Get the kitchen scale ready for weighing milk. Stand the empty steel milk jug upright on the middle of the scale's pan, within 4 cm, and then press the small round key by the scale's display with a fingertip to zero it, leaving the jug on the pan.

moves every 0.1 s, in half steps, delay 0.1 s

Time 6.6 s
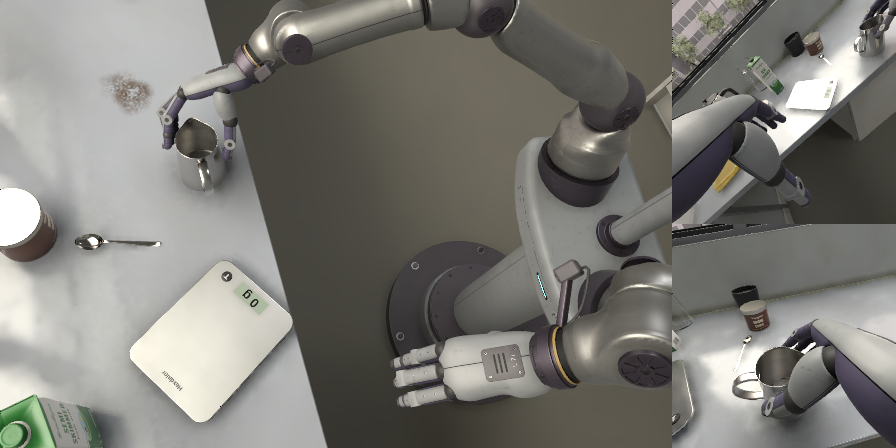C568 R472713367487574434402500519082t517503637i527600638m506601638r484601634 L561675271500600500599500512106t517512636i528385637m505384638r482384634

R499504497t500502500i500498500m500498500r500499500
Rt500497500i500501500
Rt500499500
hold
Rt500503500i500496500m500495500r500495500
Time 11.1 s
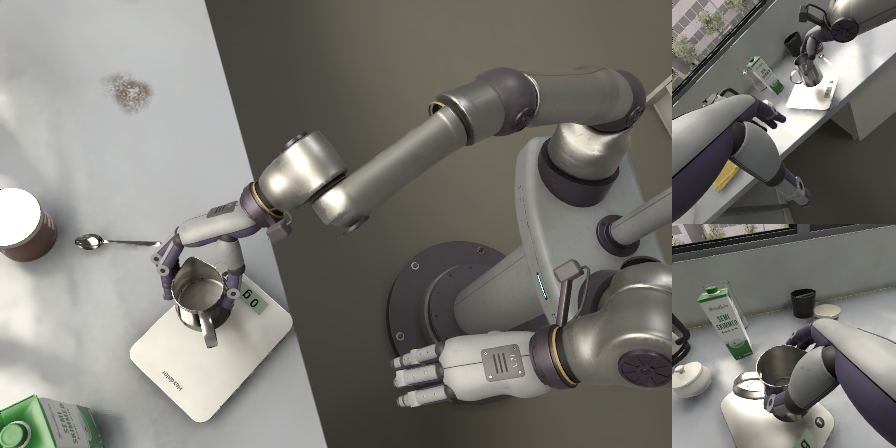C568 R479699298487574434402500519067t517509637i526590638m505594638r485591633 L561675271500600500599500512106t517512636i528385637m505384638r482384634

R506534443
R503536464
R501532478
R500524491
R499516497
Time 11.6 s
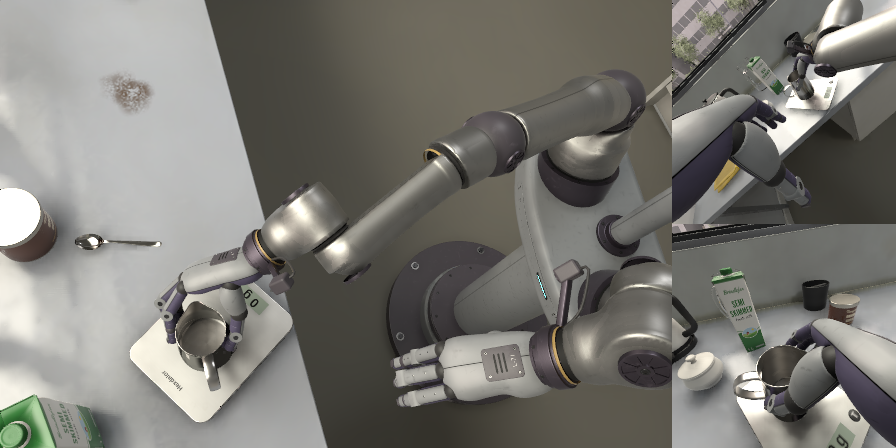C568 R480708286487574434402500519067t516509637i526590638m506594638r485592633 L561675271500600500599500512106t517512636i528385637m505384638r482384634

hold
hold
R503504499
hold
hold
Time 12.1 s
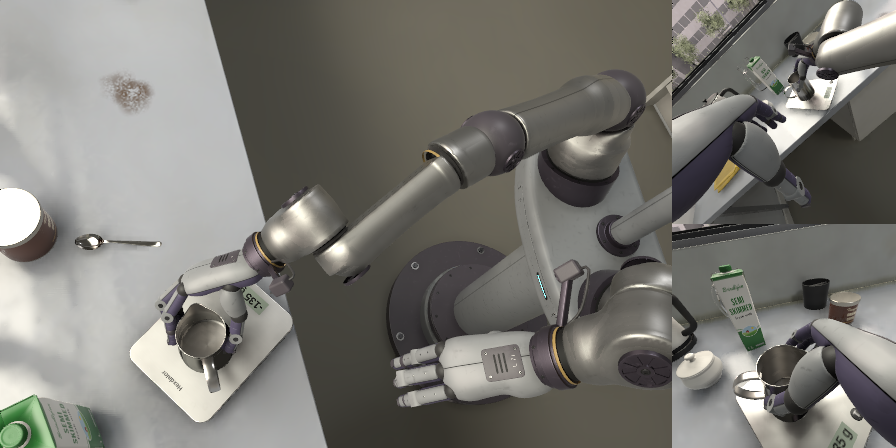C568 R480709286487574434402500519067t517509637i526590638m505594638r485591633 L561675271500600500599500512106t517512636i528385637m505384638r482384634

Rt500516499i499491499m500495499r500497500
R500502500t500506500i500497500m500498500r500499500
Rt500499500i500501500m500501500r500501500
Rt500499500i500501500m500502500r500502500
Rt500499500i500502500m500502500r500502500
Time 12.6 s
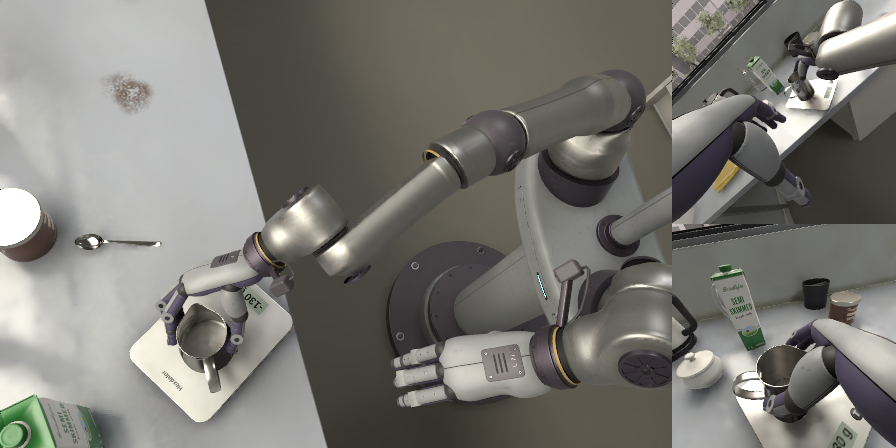C568 R480709286487574434402500519070t517507637i526591638m506595638r485592633 L561675271500600500599500512106t517512636i528385637m505384638r482384634

Rt500498500i500503500m500503500r500503500
Rt500495500i501508500m500505500r499507500
Rt499489500i501513500m500510500r499513500
Rt499485499i502516500m500514500r499514500
R499496502t500487498m500515500r499513500
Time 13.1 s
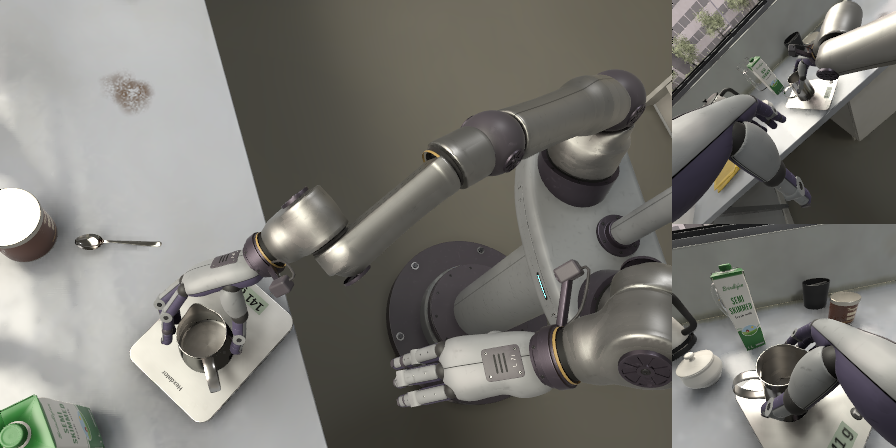C568 R480709286487574434402500519088t517498637i527602638m506603638r484603634 L561675271500600500599500512106t517512636i528385637m506384638r482384634

R500490509i501509499m500510500r499509500
R506480520r499507500
R515468540501500498500i500503499
R526462555506498496500
R538466567515492491500
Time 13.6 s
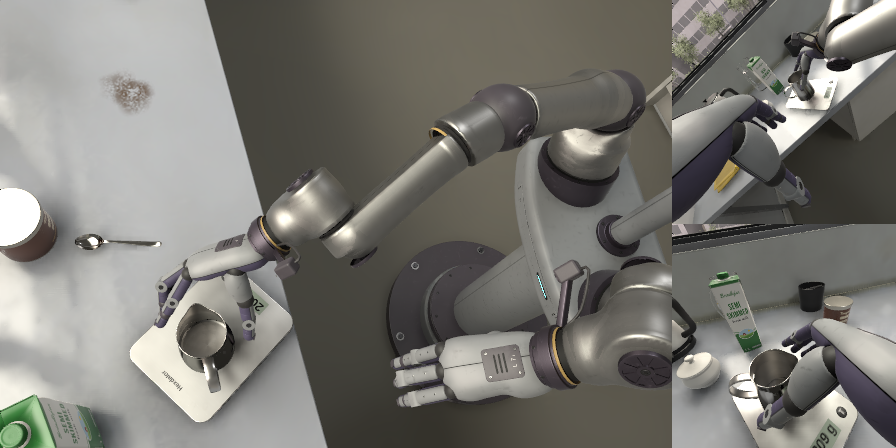C568 R482704292488575435402500519106t517488635i528615637m505616638r482616634 L561675271500600500599500512106t517512636i528385637m506384638r482384634

R547478567524488485500
R551492562528486482500
R552506554529484480500
R550520549529484480500
R547532543528484482500
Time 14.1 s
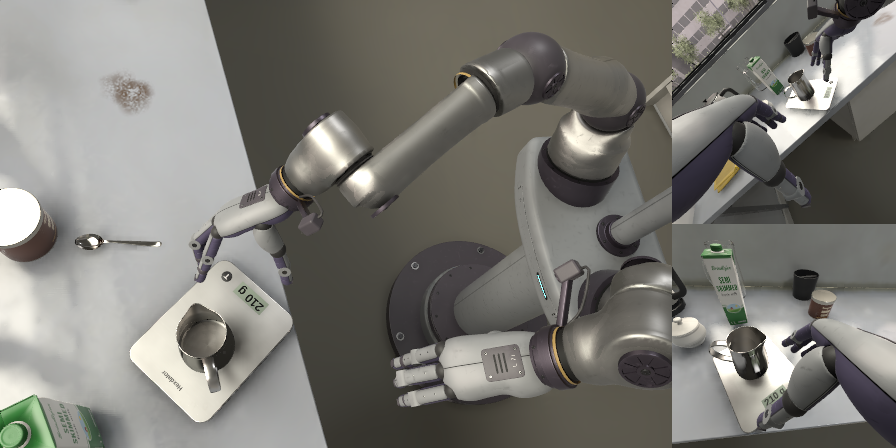C568 R496702310506588453401511509106t517488635i528615637m506616638r482616634 L561675271500600500599500512106t517512636i528385637m506384638r482384634

R541544536526486485500
R531548525521490487500
R517540512513492490500
R505528502507496494500
R502512501
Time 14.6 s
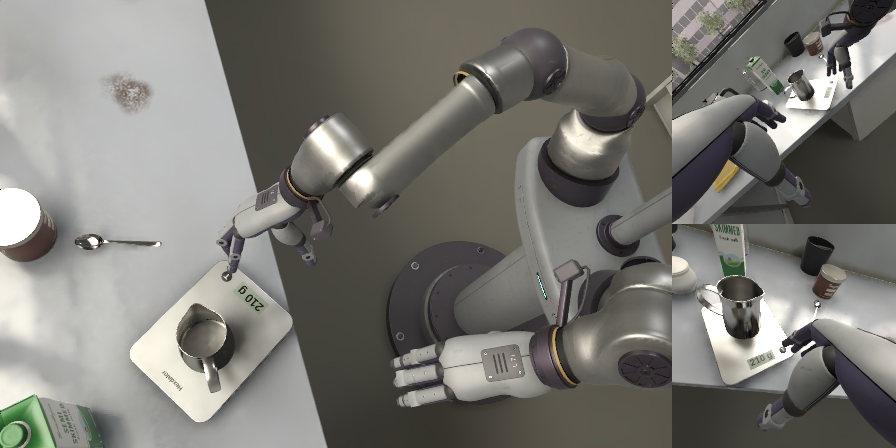C568 R504713318520594471402521502106t517488635i528615637m505616638r482616634 L561675271500600500599500512106t517512636i528385637m505384638r482384634

hold
hold
hold
hold
hold
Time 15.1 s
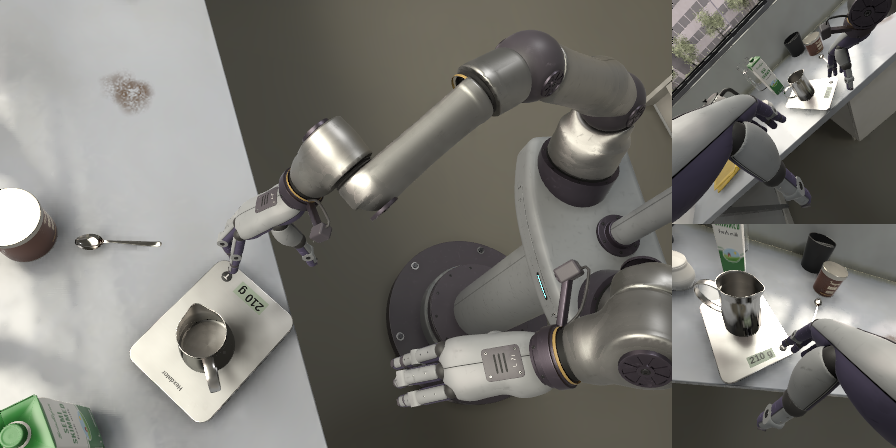C568 R505714318520594471402522502106t517488635i528615637m505616638r482616634 L561675271500600500599500512106t517512636i528385637m506384638r482384634

hold
hold
hold
hold
Rt505501501i500503499
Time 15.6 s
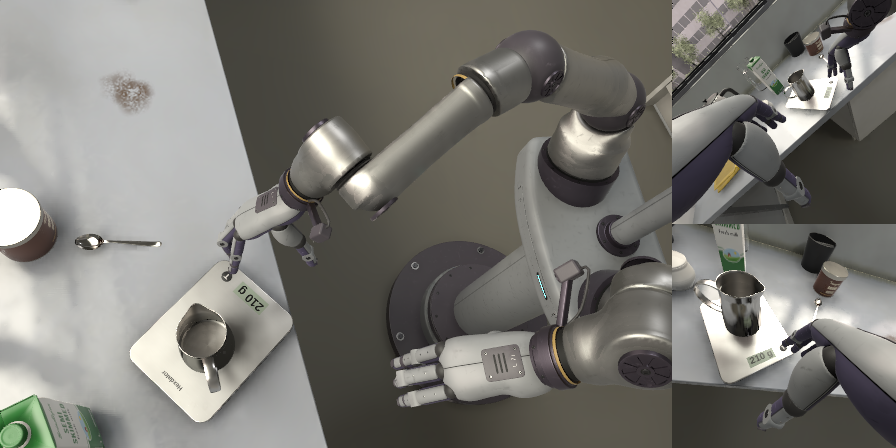C568 R505714318520594471402522502106t517488635i528615637m505616638r482616634 L561675271500600500599500512106t517512636i528385637m505384638r482384634

Rt536526502i502514494m500509499r500504499
Rt562559488i503530483m500523495r498516494
Rt558588466i504537474m500539487r497525489
Rt519597449i504530474m500538481r496535478
Rt487572457i502517482m500527482r497528479
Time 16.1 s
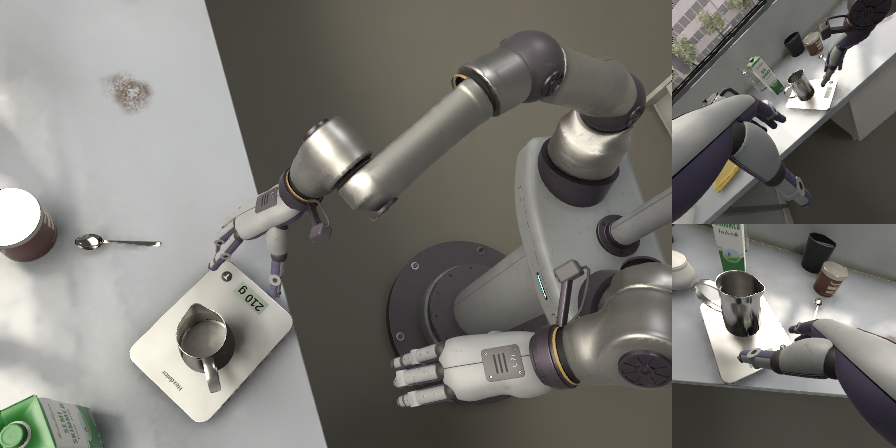C568 R505714318520594471402522502075t585556617i532648617m506647631r480636626 L561675271500600500599500512106t517512636i528385637m506384638r482384634

Rt476539476m500512490r498516487
Rt488510496i500501499m500502498r500504496
Rt495498506i499493508m500475518r501492508
Rt491488515i498482518m500415523r505448527
Rt481482517i496470524m500377486r510393509
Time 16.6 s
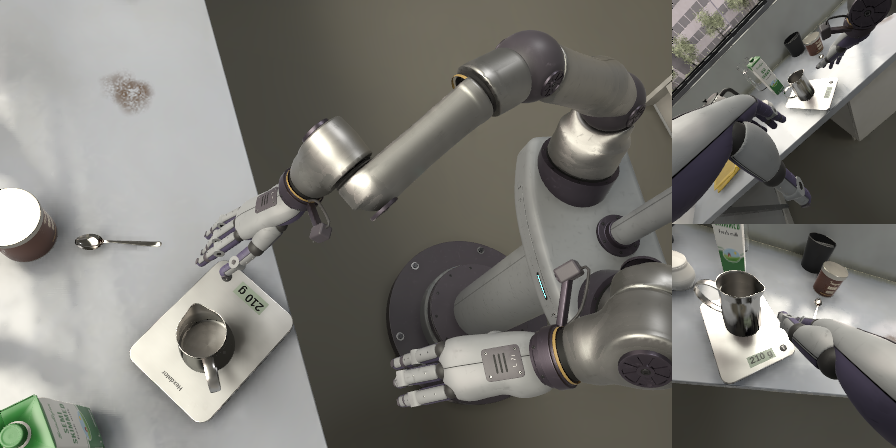C568 R505714318520594471402522502029t565608588i533655610m506651628r479652614 L561675271500600500599500512106t517512636i528385637m505384638r482384634

Rt473480513i497478517m500394451r510382464
Rt479489505i498486509m500444444r506419446
Rt489496499i499491504r502470456
Rt497497500i499495502m500497488r500495487
Rt500496502i500496501m500499496r500499492
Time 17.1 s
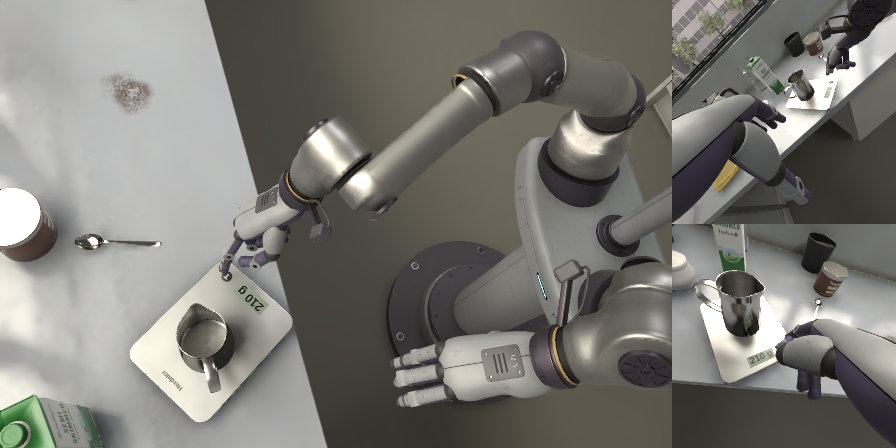C568 R505714318520594471402522502000t536589602i530626632m506528586r490525583 L561675271500600500599500512106t517512636i528385637m505384638r482384634

R500508500t500497502
R498518499
R497528501r500500498
R499536502
R499536502
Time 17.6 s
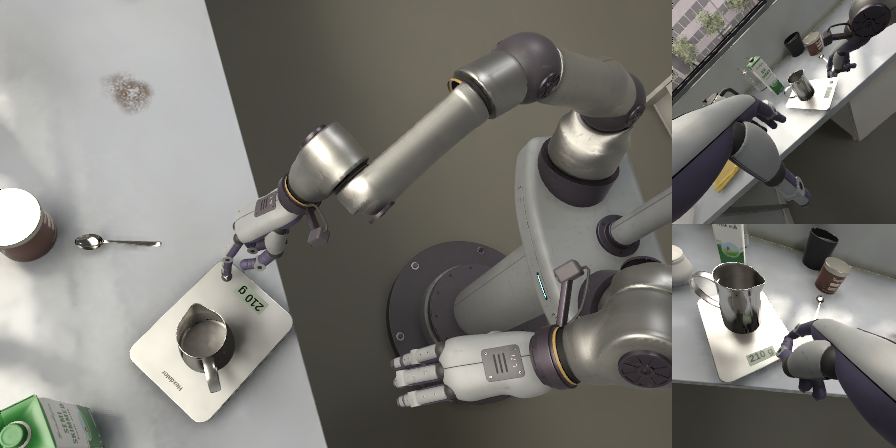C568 R504718318520594471402522502000t536586604i529624632m505528584r489525577 L561675271500600500599500512106t517512636i528385637m506384638r482384634

R500532500
R498522499
R498514499
R500510500
Ri500500501
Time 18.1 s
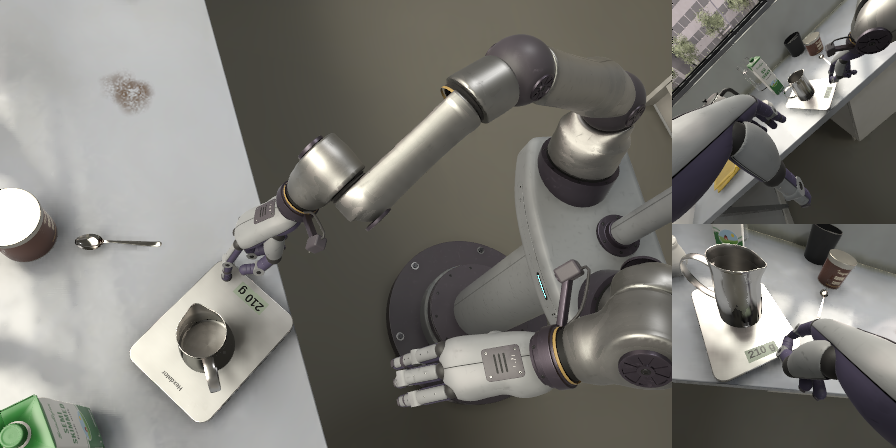C568 R504724318520594471402521502000t536586604i529624632m506528584r489525577 L561675271500600500599500512106t517512636i528385637m505384638r482384634

R502506501
Ri500500501
R502506501502500496500i500501500
Ri500500499
Ri500498500
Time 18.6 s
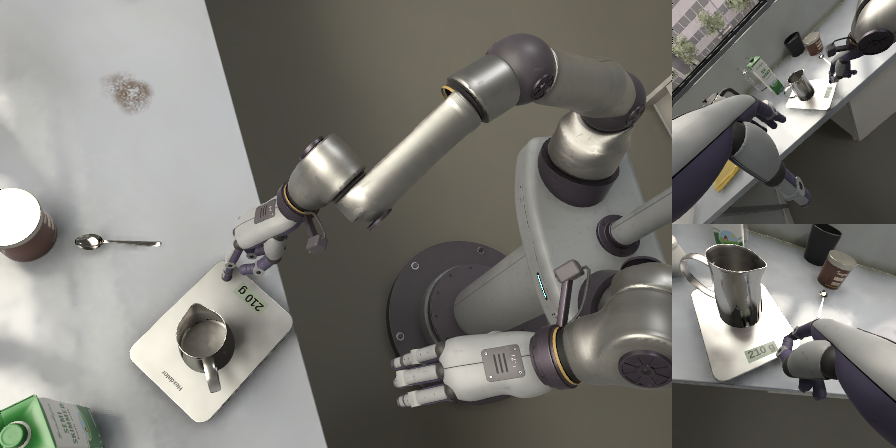C568 R504724318519594471402521502000t536586604i529623634m506528584r489525577 L561675271500600500599500512106t517512636i528385637m505384638r482384634

R502502501i500499500
R502492501i500501500
R503474503
R506452505
R509438510
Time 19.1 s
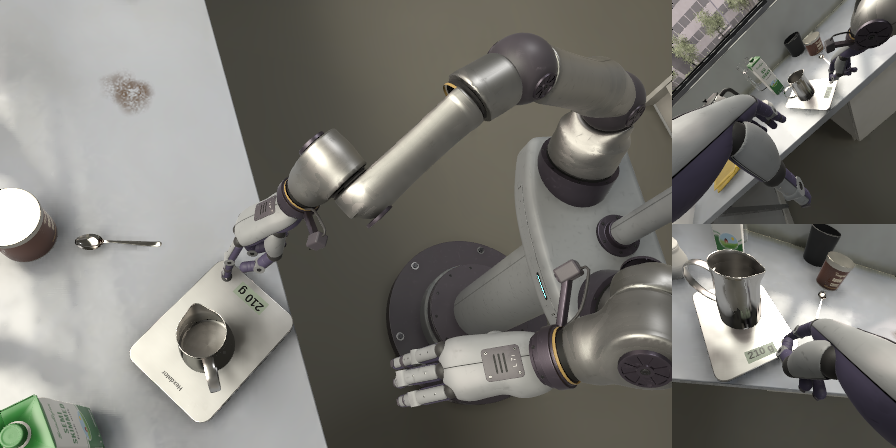C568 R504720318520594472402522502000t536586604i529624633m505528584r489525577 L561675271500600500599500512106t517512636i528385637m506384638r482384634

R511434516
R515438520
R519440522
R518450523
R516460523
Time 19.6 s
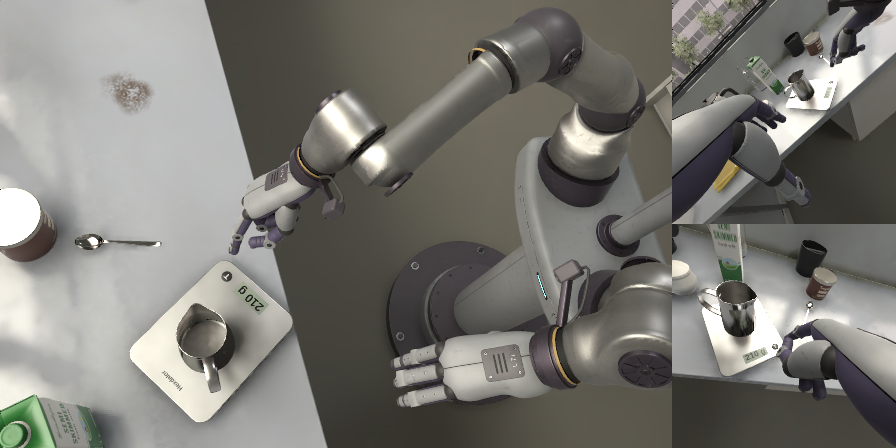C568 R508705323520594472402522502000t536586604i529625633m505528584r489525577 L561675271500600500599500512106t517512636i528385637m505384638r482384634

R514472517
R510482511
R506490507
hold
hold
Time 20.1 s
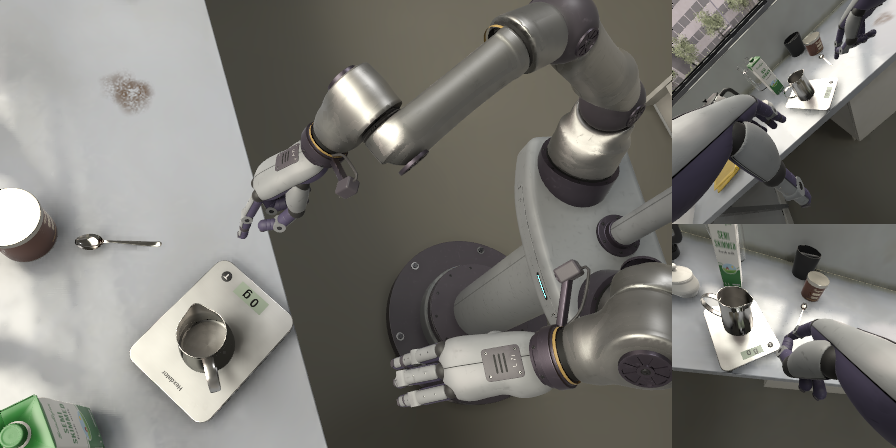C568 R511697327521594472402522502000t536586604i529625633m506528584r489525577 L561675271500600500599500512106t517512636i528385637m506384638r482384634

hold
Rt500498502i500499500m500500501
Rt498482518i500497501m500506515r500501507
Rt493453532i499494503m500529541r500510528
Rt487418531i499492504m500560551r497550555
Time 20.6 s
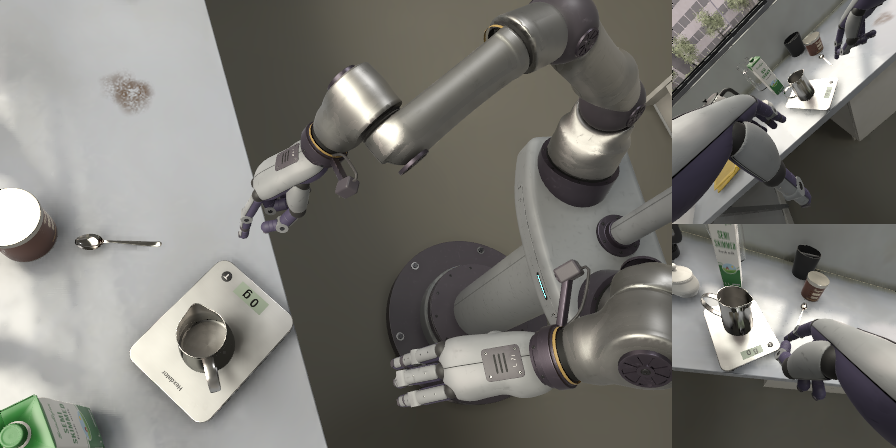C568 R511697327521594472402522502000t536577614i529623633m506531592r489525581 L561675271500600500599500512106t517512636i528385637m506384638r482384634

Rt485425516m500576537r494574550
Rt486444500m500556516r494572528
Rm500534502r496543505
Rm500514499r498523497
Rr499512497
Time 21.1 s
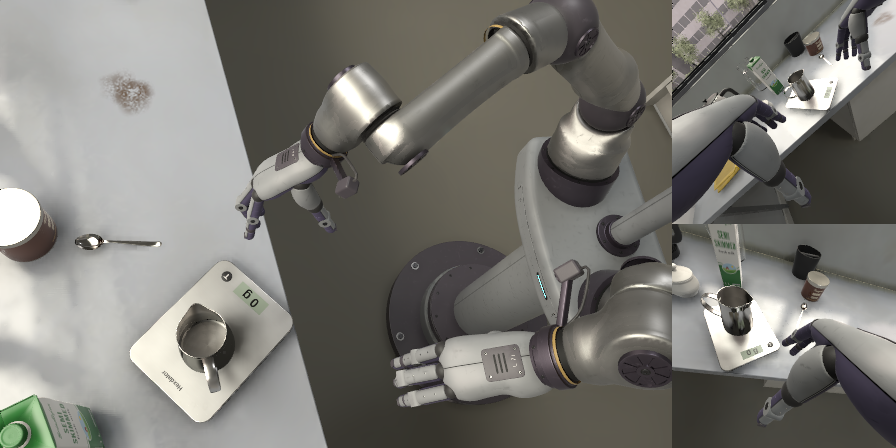C568 R511698327521594472402522502106t517490636i528615637m506612639r483606636 L561675271500600500599500512106t517512636i528385637m505384638r482384634

hold
hold
Rr500501500
hold
hold
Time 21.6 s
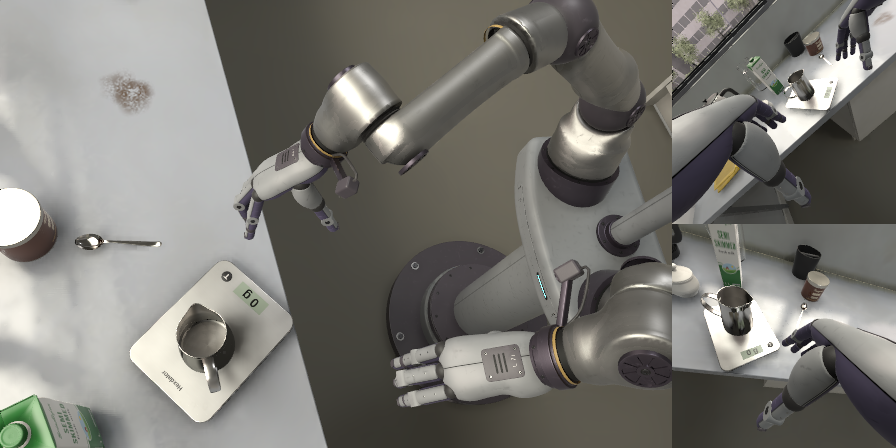C568 R511698327521594472402522502106t517488636i528615637m505616638r482616634 L561675271500600500599500512106t517512636i528385637m506384638r482384634

hold
hold
hold
hold
hold
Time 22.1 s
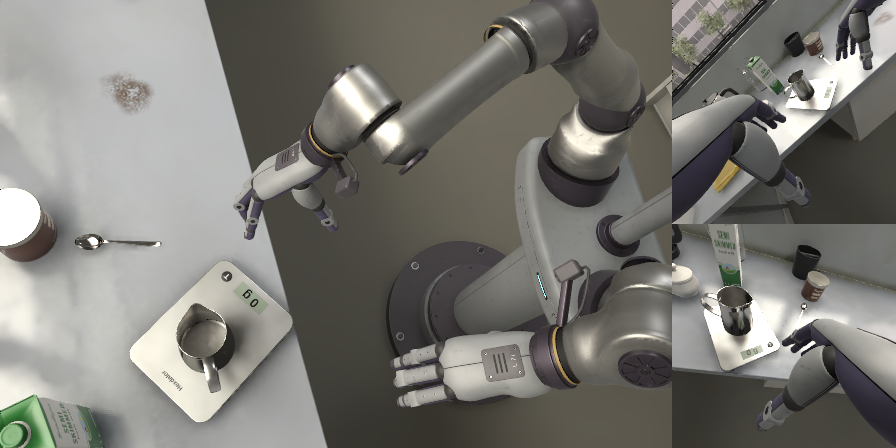C568 R511698327521594472402522502106t517488636i528615637m505616638r482616634 L561675271500600500599500512106t517512636i528385637m506384638r482384634

hold
hold
hold
hold
hold
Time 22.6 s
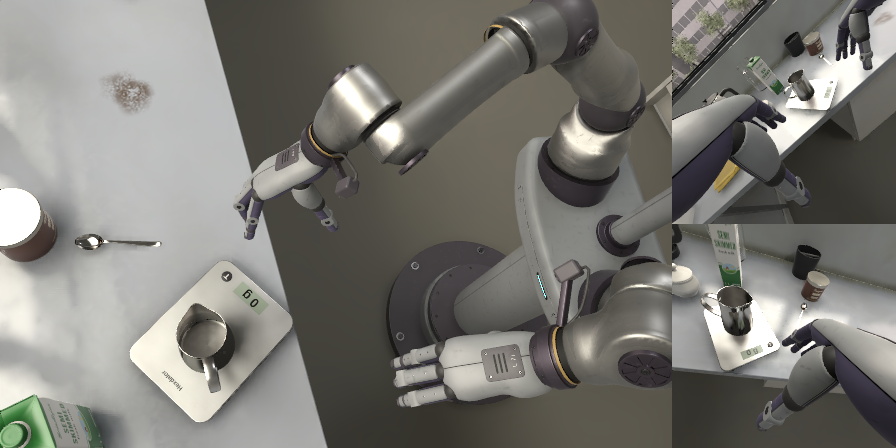C568 R511698327521594472402522502106t517488636i528615637m505616638r482616634 L561675271500600500599500512106t517512636i528385637m505384638r482384634

done
